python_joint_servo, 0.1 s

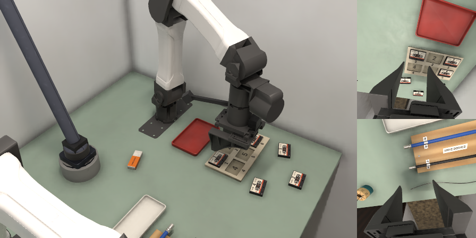R joints 1 28 72 83 91 0, 397 -297 964, -6 -2 -100, -1 100 -2, 75. L joints 16 3 111 66 90 18, 287 221 930, 0 -1 -100, -3 100 -1, 57. Camera 608 -419 1592, -44 63 -64, 82 57 -1
right.servo_j([0.017, 0.487, 1.256, 1.455, 1.588, 0.009])
right.gripper.move(0.075)
left.servo_j([0.274, 0.052, 1.936, 1.157, 1.564, 0.307])
left.gripper.move(0.057)

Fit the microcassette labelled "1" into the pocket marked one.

left.servo_j([0.274, 0.038, 1.862, 1.246, 1.564, 0.307])
